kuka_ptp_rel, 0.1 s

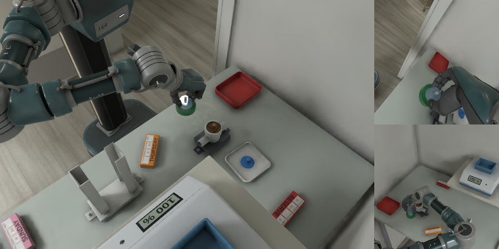R joints 95 49 -92 115 105 -55 -20, 449 -23 120, 1 -1 -100, 13 99 -1, 27, tips 15 24 124, 24 65 125, 6 66 126, -10 43 56, -22 42 51. Torso joints 556. Camera 800 -410 738, -38 43 -82, 75 66 -1

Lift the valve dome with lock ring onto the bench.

PTP_REL {A1 -1.62, A2 0.20, A3 -1.55, A4 2.57, A5 -10.62, A6 1.13, A7 13.80}
GRIP(11.9)
